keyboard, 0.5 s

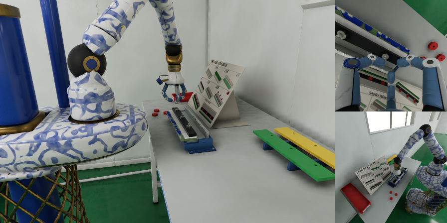R 26 304 1087, 0 100 1, -17 -1 98, 29, tips 0 -23 132, 19 11 132, -19 11 132. Base. Camera 406, -1 30 95, 100 4 0

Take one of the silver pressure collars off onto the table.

> d2 f11 s7 z3
